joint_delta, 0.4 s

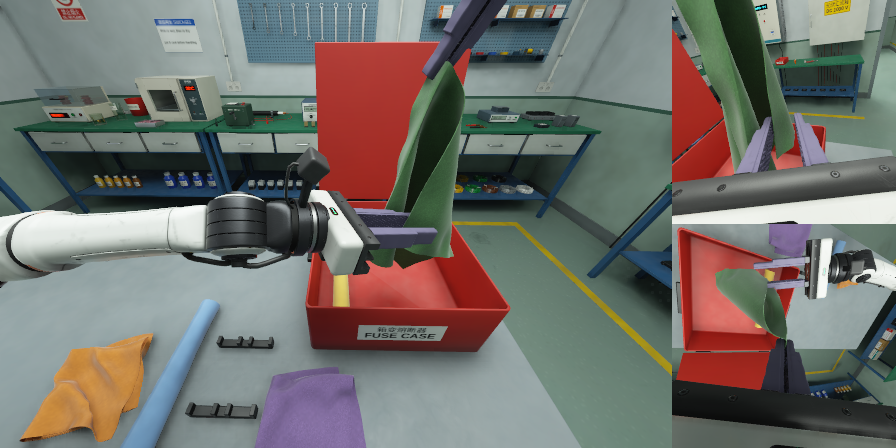R joints 136 25 -99 51 -45 101 -147, 512 -131 1308, 16 43 -89, -12 90 42, 2. L joints 89 35 -86 122 -131 24 44, 439 -129 1104, 33 -91 -26, -94 -34 0, 32. Torso joints 332. Base. Head 0 36. Camera 157 0 1317, 81 0 -59, 0 -100 0

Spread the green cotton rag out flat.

R500499500498500501499498 L478515489507475485499500 E500501
